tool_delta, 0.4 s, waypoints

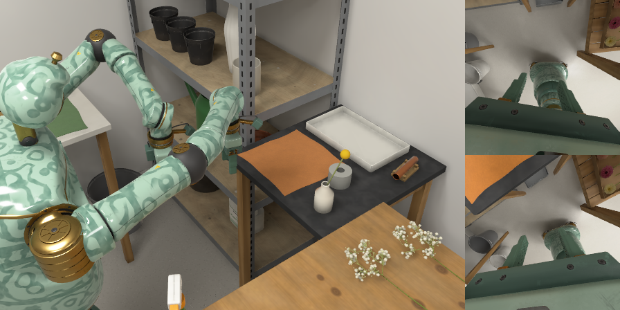R -33 904 1139, 0 100 -1, 31 -1 -95, 60. L -212 904 1079, -1 100 0, 27 0 -96, 60. Base. Camera 1044, -2 61 79, 100 2 0

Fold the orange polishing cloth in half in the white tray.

R501500500500500500500 L501500500500500500500 B528492510
